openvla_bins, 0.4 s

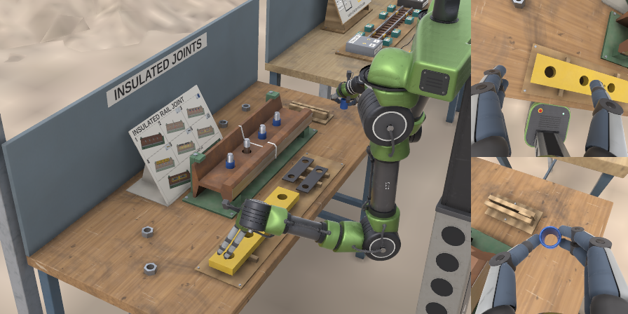R 446 -229 2732, 4 27 96, 100 1 -4, 26, tips 0 -21 145, 12 22 147, -12 22 147. L -5 230 1983, -37 55 75, 37 -65 66, 126, tips 0 75 145, 12 -74 147, -12 -74 147. Base. Camera 1415, 0 -84 -54

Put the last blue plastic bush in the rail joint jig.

62 125 92 125 101 108 23 128 128 128 128 128 128 128 128 128 128 128 128 128 128 128 255 128 128 128 128 128 128 128 128 128 128 128 128
